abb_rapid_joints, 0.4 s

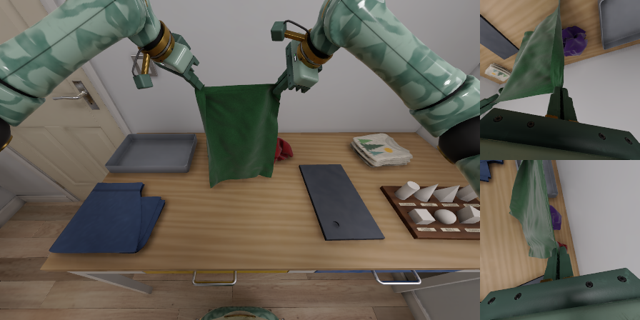R joints 93 31 -60 90 102 -99 -11, 612 -107 405, 52 34 -79, 84 1 55, 2. L joints 100 34 -68 89 107 -94 -137, 612 118 417, 51 -34 -79, 62 78 6, 2. Torso joints 341. Base. Head 0 46. Camera 146 0 598, 70 0 -72, 0 -100 0
T_ROB_R: MoveAbsJ [93.0,30.5,-60.3,90.1,102.0,-99.2,-10.9], vmax, fine, tool0;
T_ROB_R: g_MoveTo 2.3;
T_ROB_L: MoveAbsJ [100.0,33.8,-68.3,89.3,106.6,-93.6,-136.5], vmax, fine, tool0;
T_ROB_L: g_MoveTo 2.5;
Set_torso [340.8];
Set_base [0.0,0.0,0.0];
Set_head [-0.1,45.8];

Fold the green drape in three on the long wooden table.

T_ROB_R: MoveAbsJ [89.6,32.3,-61.2,93.7,100.9,-97.8,-9.6], vmax, fine, tool0;
T_ROB_R: g_MoveTo 0.0;
T_ROB_L: MoveAbsJ [97.0,35.5,-69.4,93.0,105.5,-92.6,-134.8], vmax, fine, tool0;
T_ROB_L: g_MoveTo 0.6;
Set_base [0.0,-0.1,0.0];
